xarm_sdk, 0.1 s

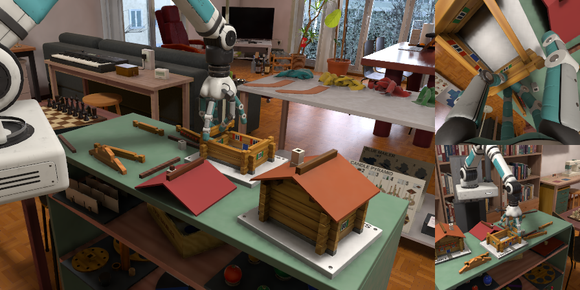R 625 173 98, 0 -1 -100, -35 94 -1, 10, tips 0 -13 146, 90 -29 145, 7 11 146, -7 11 146, -89 -29 145. Base. Camera 87 -694 470, 49 78 -39, 85 -52 3
arm.set_servo_cartesian([624.8, 172.6, 97.6, -179.7, 0.0, -159.3])
arm.set_gripper_position(54)
arm.move_thumb(0.0, -13.2, 146.5)
arm.move_index(89.8, -29.1, 144.6)
arm.move_middle(7.4, 10.7, 146.0)
arm.move_ring(-7.2, 10.7, 146.1)
arm.move_little(-89.4, -29.2, 144.8)
base.move(0.0, 0.0, 0.0)

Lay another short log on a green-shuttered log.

arm.set_servo_cartesian([625.5, 172.4, 91.8, -178.9, 0.0, -159.3])
arm.set_gripper_position(0)
arm.move_thumb(0.0, -1.0, 139.5)
arm.move_index(89.5, -28.8, 144.8)
arm.move_middle(5.4, 0.7, 141.0)
arm.move_ring(-5.2, 0.7, 141.1)
arm.move_little(-89.1, -29.0, 144.9)
base.move(0.0, -0.1, 0.0)
